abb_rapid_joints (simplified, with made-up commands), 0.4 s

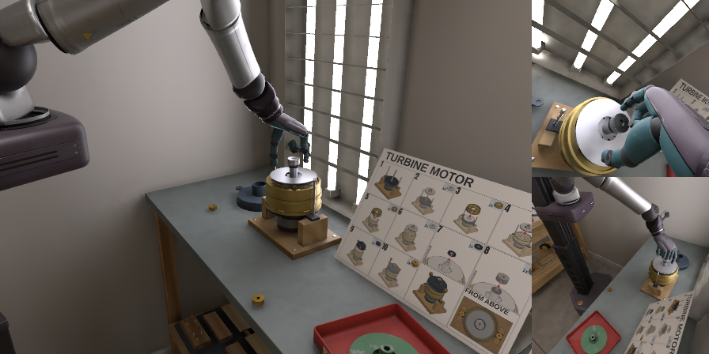R joints 44 67 46 90 69 -41 -84, 639 -160 220, 0 0 -100, 84 -55 0, 48, tips 16 4 124, 15 90 125, 7 44 74, -10 41 66, -22 39 59. Torso joints 903. Base. Camera -192 -754 572, 72 59 -37, 63 -78 -1
MoveAbsJ [44.3,67.5,46.1,90.0,68.7,-41.2,-84.1], v10, fine, tool0;
g_MoveTo 48.3;
Set_thumb [15.5,3.5,124.4];
Set_index [14.8,90.1,125.2];
Set_middle [6.5,43.6,73.8];
Set_ring [-10.1,40.6,65.5];
Set_little [-21.5,38.8,59.1];
Set_torso [902.6];
Set_base [0.0,0.0,0.0];

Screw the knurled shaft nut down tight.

MoveAbsJ [44.5,66.5,46.4,91.2,69.0,-41.6,-83.7], v20, fine, tool0;
g_MoveTo 48.0;
Set_thumb [15.5,3.3,124.3];
Set_index [14.7,90.0,125.2];
Set_middle [6.5,43.6,73.9];
Set_ring [-10.1,40.4,66.2];
Set_little [-21.4,38.9,59.2];
Set_base [-0.1,0.1,0.0];
